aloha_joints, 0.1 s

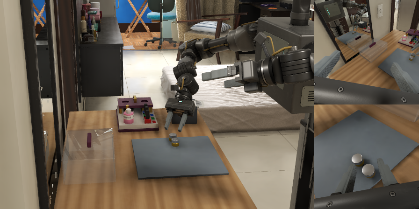R joints 60 50 -87 126 -25 -29 -103, 471 -104 902, 42 67 -62, 85 -53 0, 45. L joints 19 72 33 126 -70 17 -106, 461 395 1244, 71 -62 -32, -70 -61 -38, 110. Torso joints 744. Base. Camera 801 1455 1577, -16 -93 -34, -99 16 1
[0.327, 1.260, 0.585, 2.201, -1.223, 0.299, -1.844, 1.00, 1.056, 0.872, -1.519, 2.202, -0.443, -0.498, -1.795, 0.41, 0.744, 0.000, 0.000, 0.000]

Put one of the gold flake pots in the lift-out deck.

[0.327, 1.259, 0.585, 2.201, -1.223, 0.299, -1.845, 1.00, 1.003, 0.849, -1.523, 2.151, -0.394, -0.493, -1.865, 0.41, 0.744, 0.000, 0.000, 0.000]
